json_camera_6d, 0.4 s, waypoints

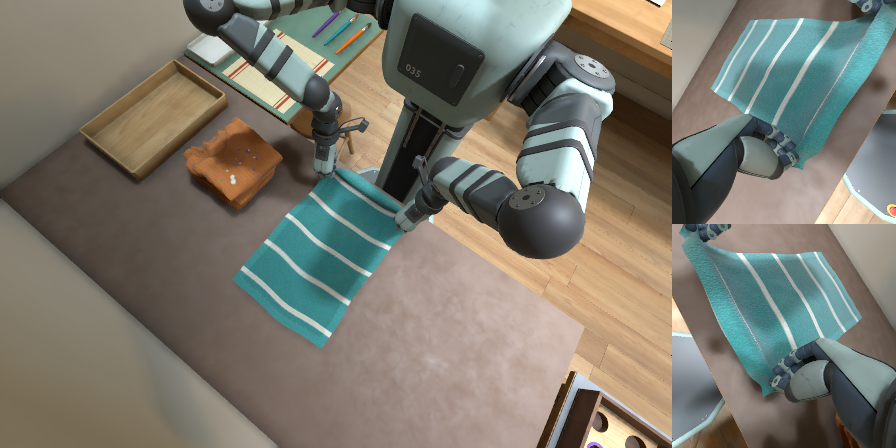R -10 -153 899, 17 7 98, -31 95 -1, 0, tips 14 35 103, 17 49 105, 3 47 104, -11 43 102. L 181 -17 855, 17 7 98, 75 -66 -8, 1, tips 14 -35 103, 18 -49 105, 3 -48 105, -10 -43 102. Base. Camera 1616, 7 -37 -93
{"right": {"position": [-0.010, -0.153, 0.899], "rotation": [0.934, 0.307, -0.184, -0.314, 0.949, -0.014], "gripper": 0.000, "thumb": [0.014, 0.035, 0.103], "index": [0.017, 0.049, 0.105], "middle": [0.003, 0.047, 0.104], "ring": [-0.011, 0.043, 0.102]}, "left": {"position": [0.181, -0.017, 0.855], "rotation": [-0.645, -0.746, 0.164, 0.745, -0.662, -0.082], "gripper": 0.001, "thumb": [0.014, -0.035, 0.103], "index": [0.018, -0.049, 0.105], "middle": [0.003, -0.048, 0.105], "ring": [-0.010, -0.043, 0.102]}, "base": [0.000, 0.000, 0.000]}

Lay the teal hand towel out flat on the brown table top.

{"right": {"position": [-0.011, -0.146, 0.916], "rotation": [0.934, 0.309, -0.178, -0.318, 0.948, -0.024], "gripper": 0.001, "thumb": [0.015, 0.049, 0.096], "index": [0.017, 0.038, 0.101], "middle": [0.004, 0.045, 0.103], "ring": [-0.011, 0.045, 0.102]}, "left": {"position": [0.179, -0.010, 0.872], "rotation": [-0.644, -0.747, 0.164, 0.747, -0.661, -0.072], "gripper": 0.000, "thumb": [0.014, -0.047, 0.097], "index": [0.017, -0.039, 0.101], "middle": [0.003, -0.044, 0.103], "ring": [-0.010, -0.044, 0.102]}, "base": [0.000, 0.000, 0.000]}
